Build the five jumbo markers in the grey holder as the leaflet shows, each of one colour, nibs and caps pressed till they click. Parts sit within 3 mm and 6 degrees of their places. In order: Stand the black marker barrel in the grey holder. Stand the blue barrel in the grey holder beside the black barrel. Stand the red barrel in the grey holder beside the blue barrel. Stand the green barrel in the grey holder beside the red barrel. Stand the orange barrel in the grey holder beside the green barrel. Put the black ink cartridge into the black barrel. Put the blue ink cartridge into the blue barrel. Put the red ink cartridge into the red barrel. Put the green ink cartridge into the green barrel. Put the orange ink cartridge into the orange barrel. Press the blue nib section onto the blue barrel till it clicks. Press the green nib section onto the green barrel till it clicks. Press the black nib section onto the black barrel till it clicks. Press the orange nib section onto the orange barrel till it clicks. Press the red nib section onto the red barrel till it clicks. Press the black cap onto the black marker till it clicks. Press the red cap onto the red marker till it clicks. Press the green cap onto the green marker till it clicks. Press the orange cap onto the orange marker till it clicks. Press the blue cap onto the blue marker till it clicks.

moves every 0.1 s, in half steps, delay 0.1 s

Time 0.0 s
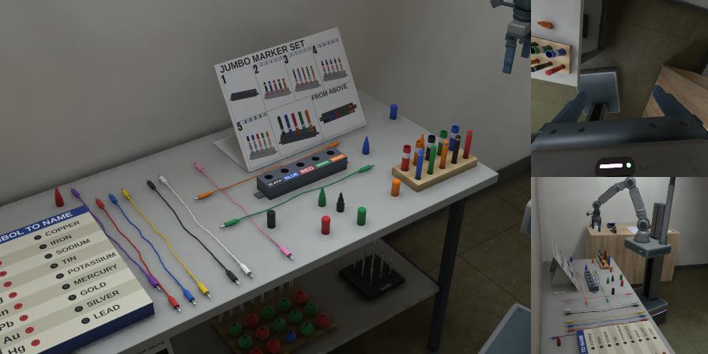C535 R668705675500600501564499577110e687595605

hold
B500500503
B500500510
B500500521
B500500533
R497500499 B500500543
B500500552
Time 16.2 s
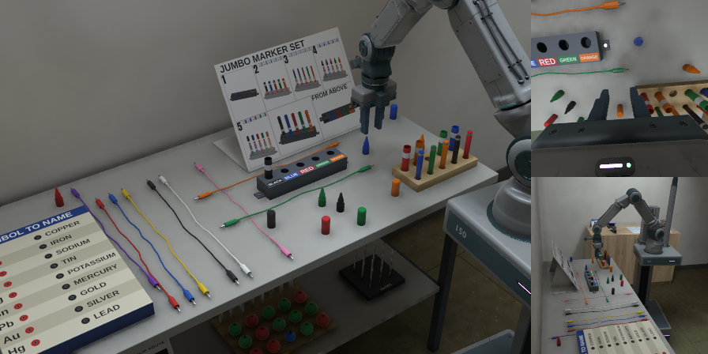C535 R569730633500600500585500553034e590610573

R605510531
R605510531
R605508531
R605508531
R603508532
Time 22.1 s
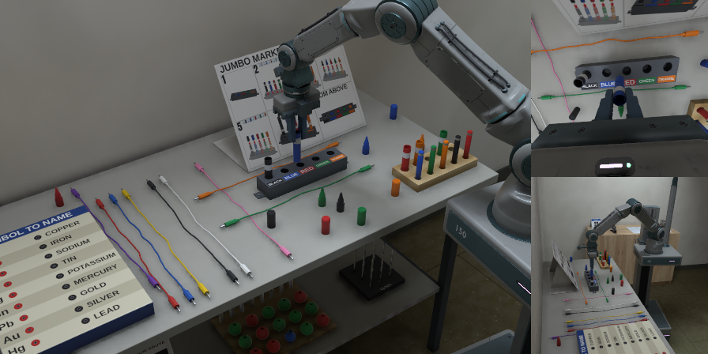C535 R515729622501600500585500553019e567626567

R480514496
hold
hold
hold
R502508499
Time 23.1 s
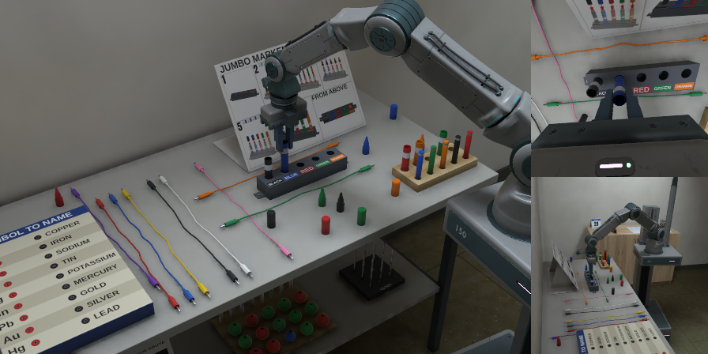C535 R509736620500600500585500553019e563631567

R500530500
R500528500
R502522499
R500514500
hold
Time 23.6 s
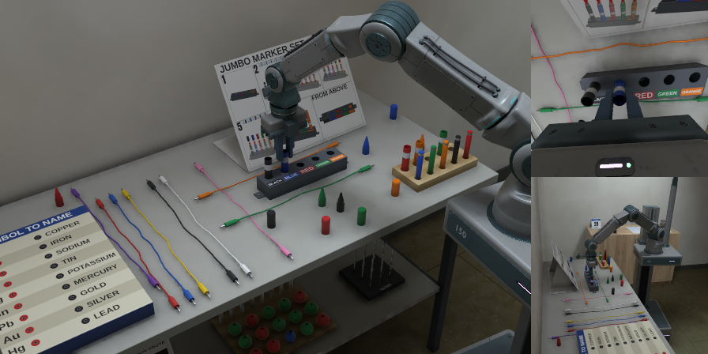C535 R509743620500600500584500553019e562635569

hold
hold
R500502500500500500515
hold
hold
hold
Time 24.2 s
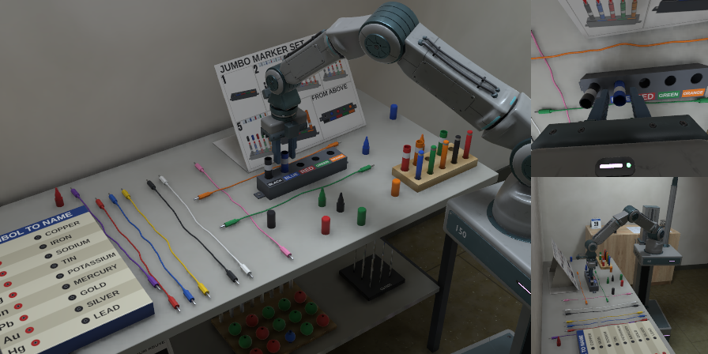C535 R509744620500600500584500553034e561636569

R502480499
R502446499
R518422501
R548420504
R579444508
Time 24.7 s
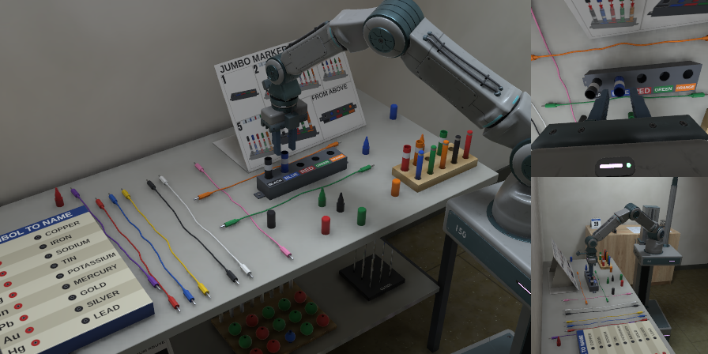C535 R510735620500600500584500554034e564630567

R599472509
R609498507
R612510508
R612512510
R612512510
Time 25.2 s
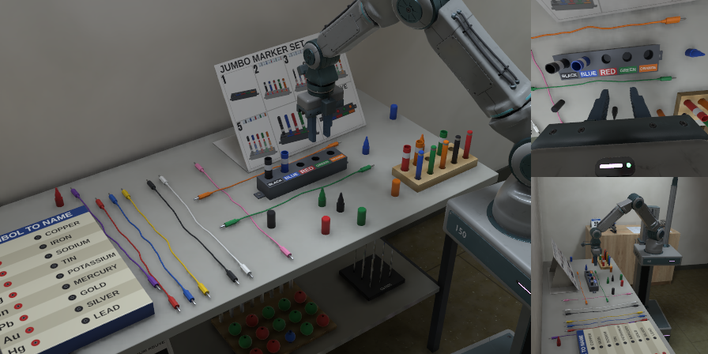C535 R535728622500600500584500554034e577616566

R612512510
R612512508
R612512508
R612514508
R611512511
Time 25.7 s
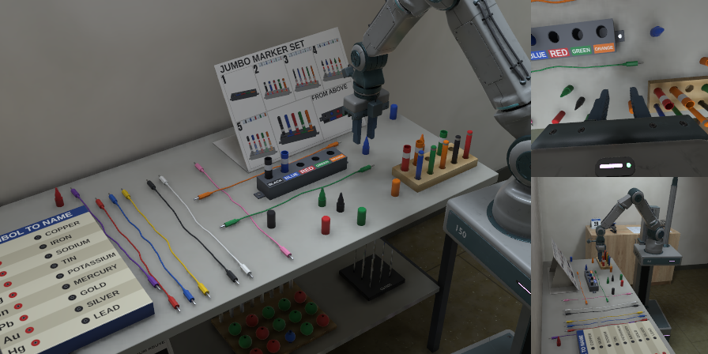C535 R563732624500600500585500553034e590608570

R608512510
R592510508500498500500
R569508506
R541504503
R518502501
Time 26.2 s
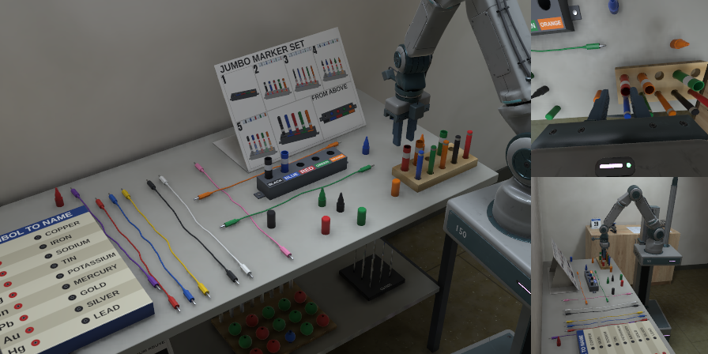C535 R588735626500600500584500554034e601605574

hold
hold
hold
R498524501
R496546502
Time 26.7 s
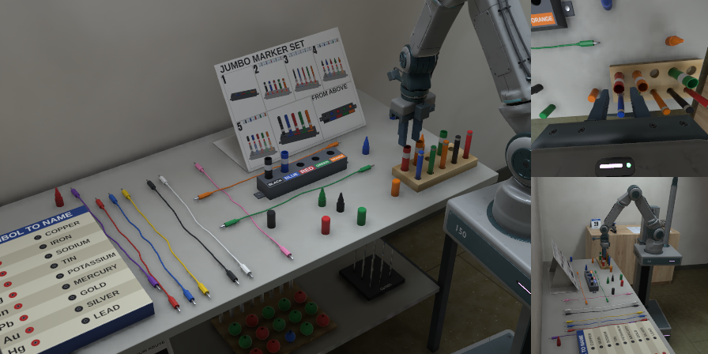C535 R590735626500600500584500554034e602605575

R498550501
R498534501
hold
R500504500
hold
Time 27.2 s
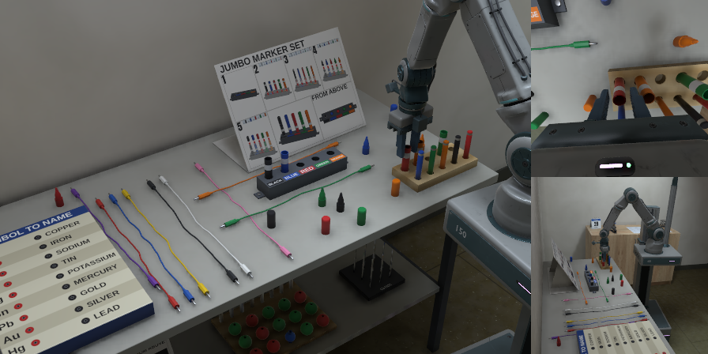C535 R589744626500600500584500554034e599610581

R500500500500500500466
R500500500
hold
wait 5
R499502498
hold
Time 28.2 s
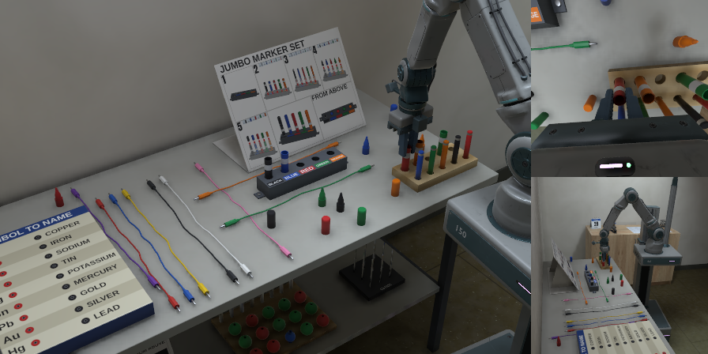C535 R589744626500600500584500554019e599610581

hold
R499474498
R493446499
R465432501
R432442501
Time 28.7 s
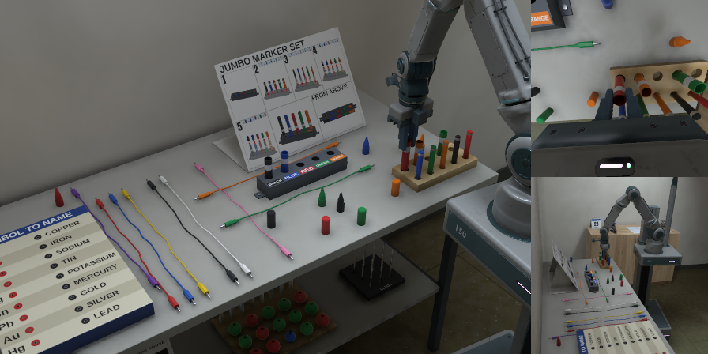C535 R589737626500600500584500554019e600607577

R403468501
R392490499
R389502498500502500500
R388504501
R388502501
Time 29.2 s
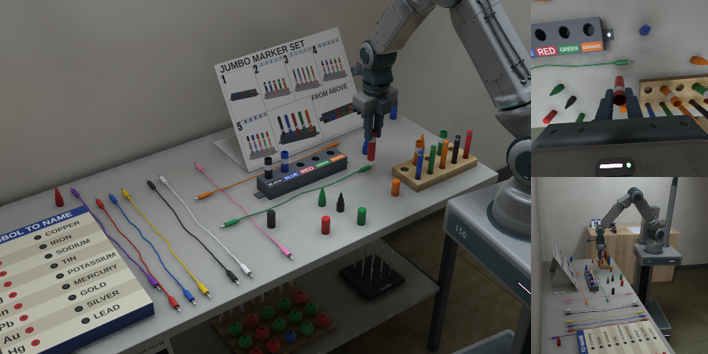C535 R564731626501600500584500554019e591608571

R388502501e452536500
R387502499e452538500
R389504498e449542499
R392502499e449546499
R399502501
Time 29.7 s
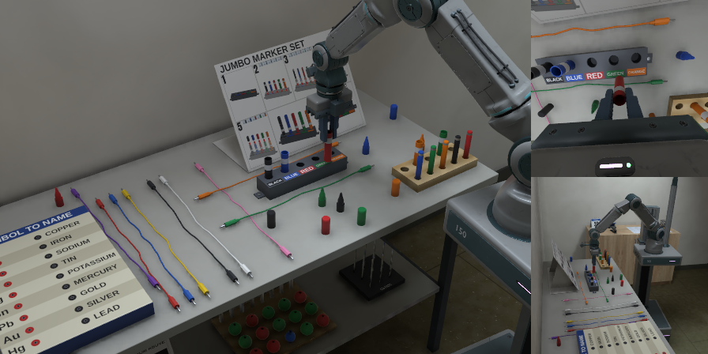C535 R535732626500600500584500553019e577618570

R419502502
R445502501
R471500500
R491500500500500500500
hold
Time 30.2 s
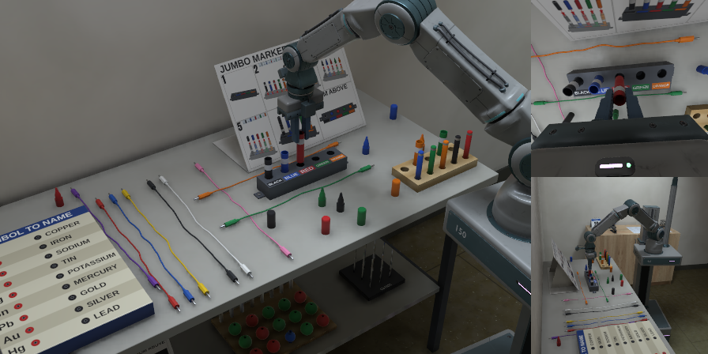C535 R520732627500600500584500553019e569627571

hold
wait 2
R500506500
R501516502
R501520502
R500520500
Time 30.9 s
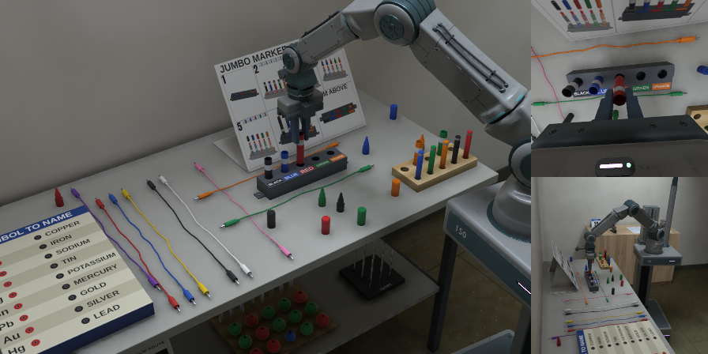C535 R520734627500600500585500553019e569627571

R499524498
R500528500
R500530500
R500528500
R499522498
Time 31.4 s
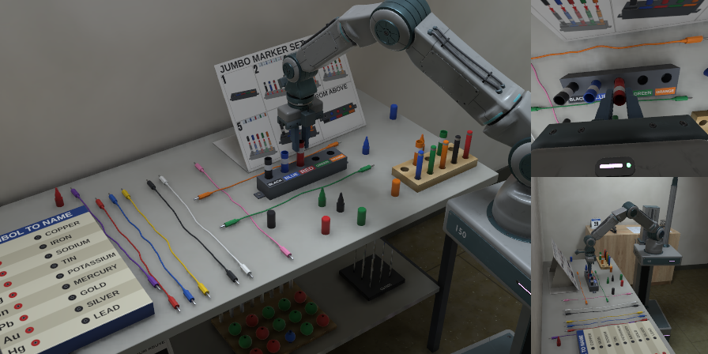C535 R520740627500600500585500553019e567631573

R500514500
hold
hold
R500502500500500500515
hold
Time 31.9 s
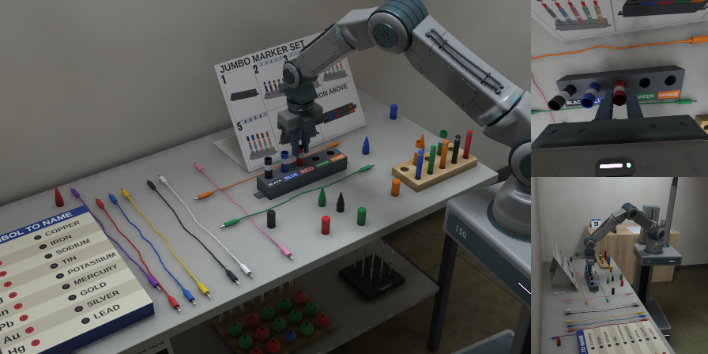C535 R520743627500600500585500553019e566632573

hold
hold
R502494499
R502468499
R507438501
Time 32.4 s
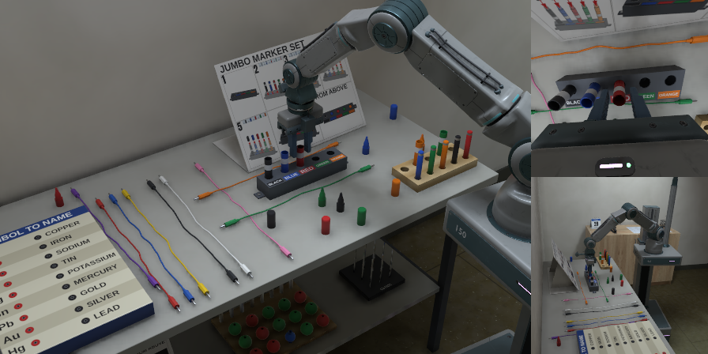C535 R520743627500600500585500553034e566632573

R527420505
R553426511
R582452515
R599480518
R606502519
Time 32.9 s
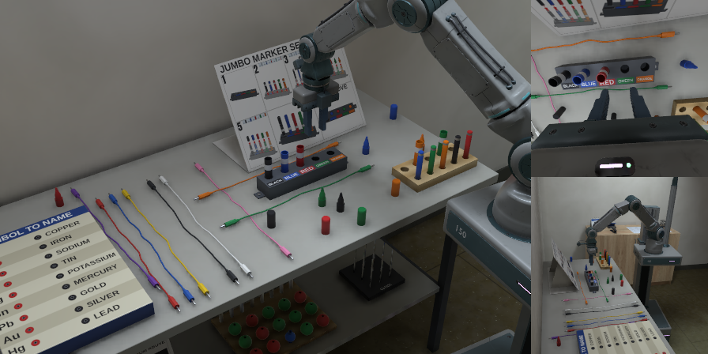C535 R532727629500600500585500553034e575620570

R606508519
R606510519
R606510519
R606510519
R606510519
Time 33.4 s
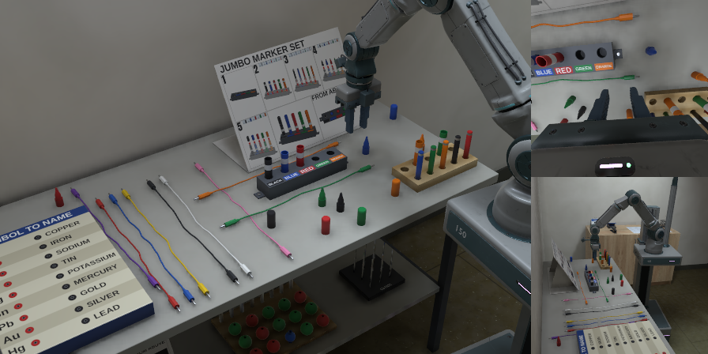C535 R559729634500600500585500553034e587613574

R606510519
R606510519
R606510519
R606510519
R606510519
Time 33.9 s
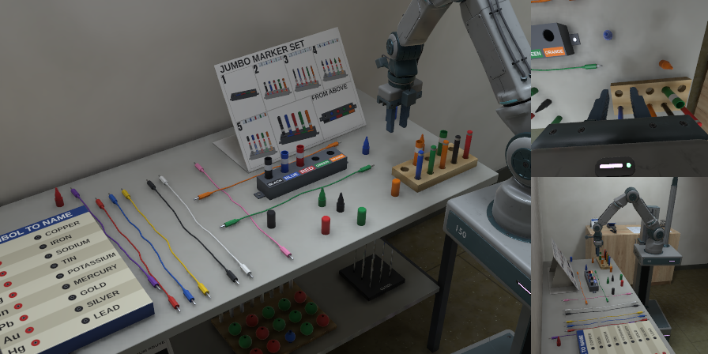C535 R586732638500600500584500553034e599609579

R603510518
R601508519
R594508518
R575506514
R551506510
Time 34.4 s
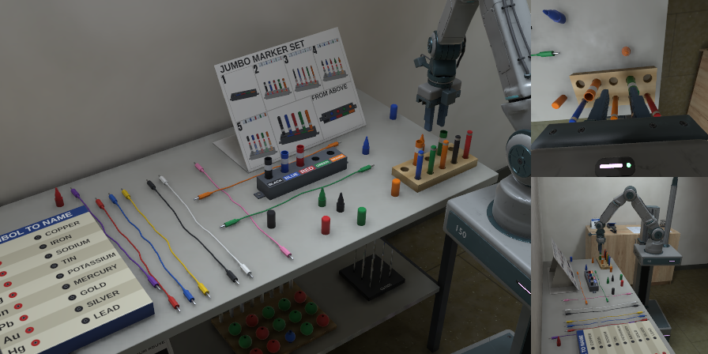C535 R612734642500600500584500553034e611608585

R526502503
hold
R500500500
hold
hold
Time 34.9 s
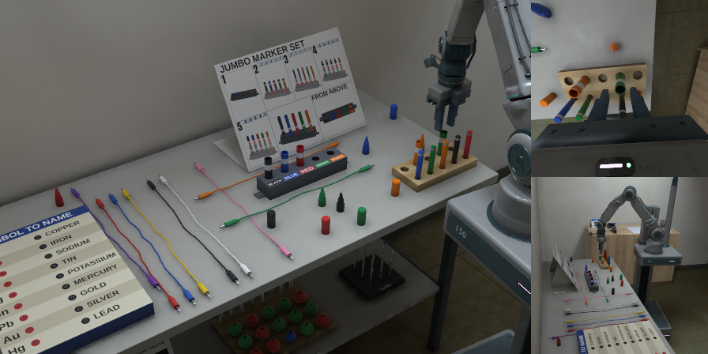C535 R617735643500600500585500553034e614609587

hold
R502524499500498500500
R503546501
R503550501
R500532500
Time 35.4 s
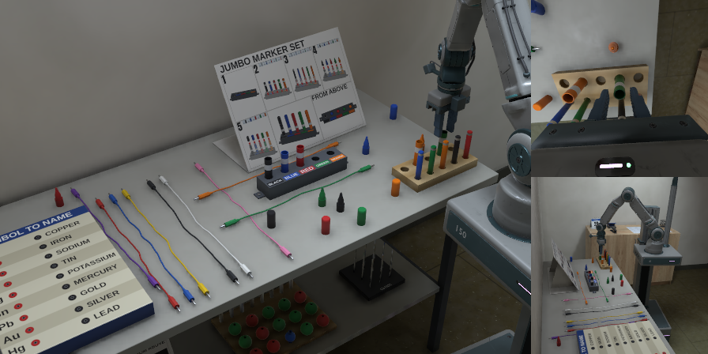C535 R617741643501600500584500554034e614611589

R499516498
hold
hold
R500498500500500500466
hold
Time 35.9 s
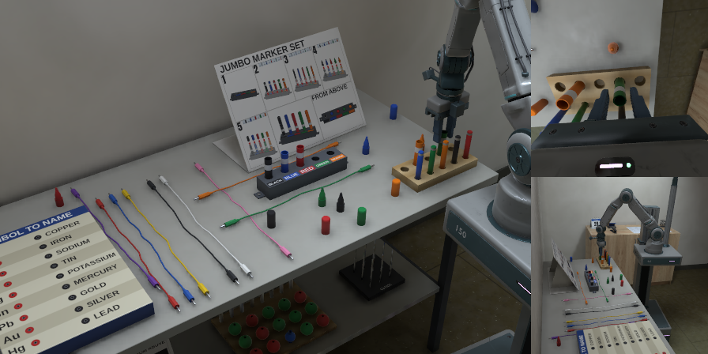C535 R617744643501600500584500554034e613613592

hold
hold
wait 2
R500474500
R495448498
R469434495
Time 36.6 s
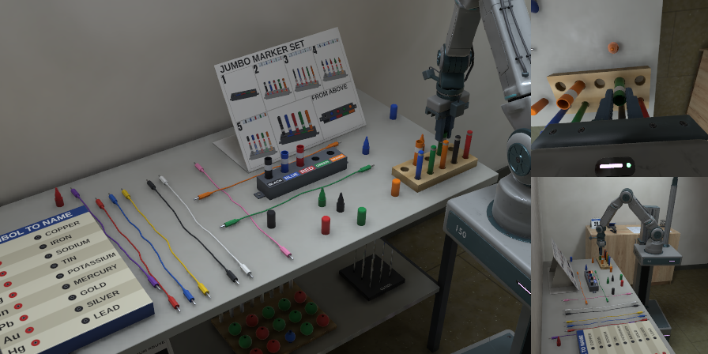C535 R617743643501600500584500554019e613613591

R440442490500500500500
R414464489
R402486488
R395500487
R393502488
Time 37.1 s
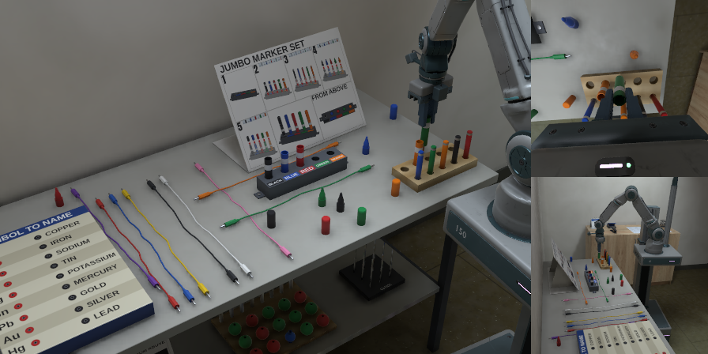C535 R601731641501600500584500554019e607607582

R394502485
R394502485
R395502487
R395502487
R395502487
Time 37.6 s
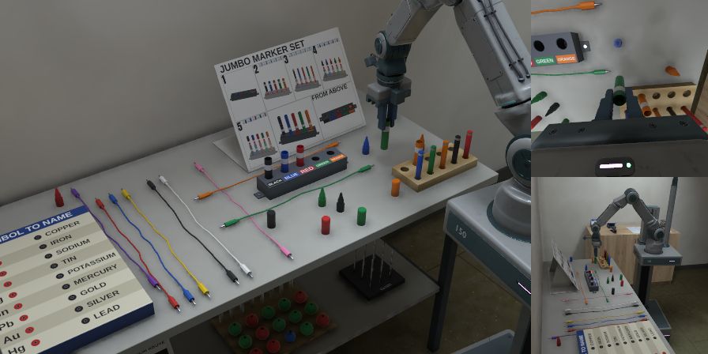C535 R574731638501600500584500554019e594611578

R394502485
R393502488
R395502487500502500500
R399502487
R406502486
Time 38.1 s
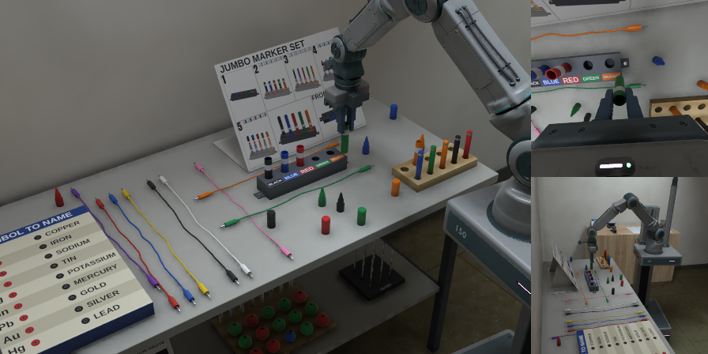C535 R547732636501600500584500554019e581618575

R425502491
R448502493
R475500498
hold
hold
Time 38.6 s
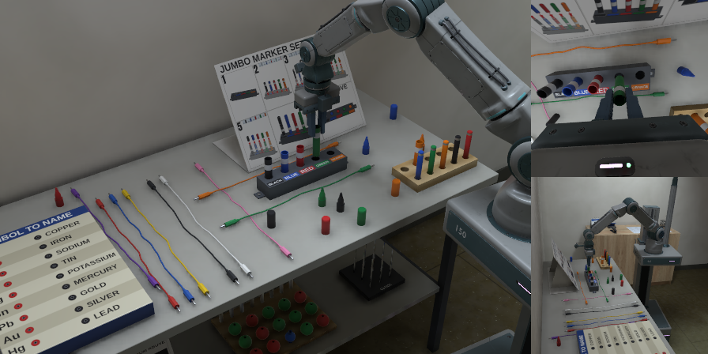C535 R530732634501600500585500553019e573625574

hold
hold
R500508500
R502516499
R502520499
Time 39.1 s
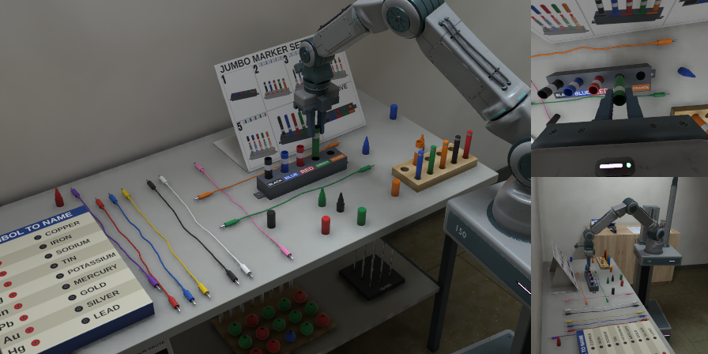C535 R530733634500600500585500553019e573625574

R500520500
R500524500
R500528500
R500530500
R500528500
